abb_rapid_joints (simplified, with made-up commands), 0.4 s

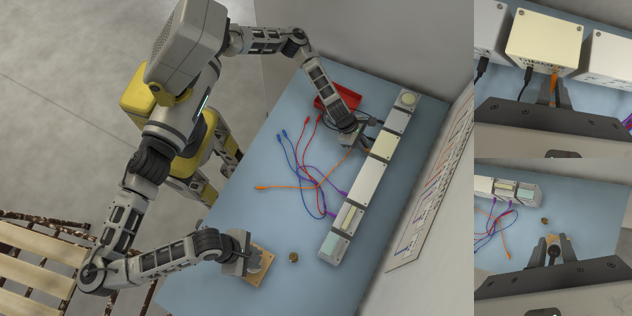R joints 123 91 -112 129 -94 74 24, 390 -332 269, 44 12 -89, 26 -97 0, 27. L joints 55 39 -74 85 -141 54 45, 584 189 46, 57 -9 -82, -16 -99 -1, 11. Torso joints 471. Base. Camera 525 -426 1274, -27 32 -91, 92 37 -14
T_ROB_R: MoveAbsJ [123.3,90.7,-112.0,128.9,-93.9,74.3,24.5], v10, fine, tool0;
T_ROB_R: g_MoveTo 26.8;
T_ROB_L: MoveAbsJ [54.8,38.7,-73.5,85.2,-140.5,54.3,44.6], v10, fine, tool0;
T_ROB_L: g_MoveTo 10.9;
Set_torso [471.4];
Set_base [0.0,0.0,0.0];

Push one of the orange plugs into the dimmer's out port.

T_ROB_R: MoveAbsJ [123.1,90.3,-112.3,128.4,-93.8,74.0,24.4], v10, fine, tool0;
T_ROB_L: MoveAbsJ [55.4,36.7,-73.1,81.6,-141.2,52.3,43.7], v40, fine, tool0;
T_ROB_L: g_MoveTo 0.0;
Set_base [-0.2,0.0,0.0];
